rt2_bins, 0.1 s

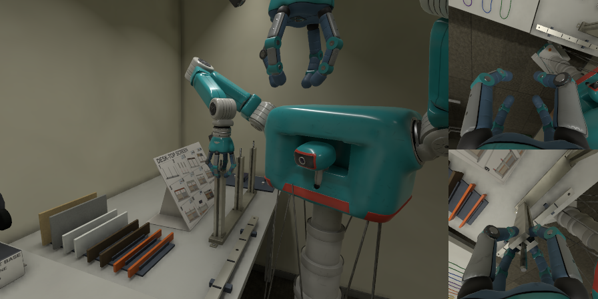R 296 -237 241, 1 0 -100, -47 88 -1, 23, tips 0 -19 122, 16 0 122, 0 18 121, -17 0 122. L 496 150 512, 0 0 -100, 0 -100 0, 50, tips 0 31 123, 32 0 123, 0 -32 123, -32 0 123. Base. Camera 800 350 477, -65 -74 -19, -75 66 3

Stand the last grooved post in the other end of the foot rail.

0 128 128 128 128 128 128 203 128 126 128 130 128 128 128 130 128 126 128 128 128 128 128 128 128 128 154 128 128 128 128 128 128 128 128 128 128 128 128 128 128 128
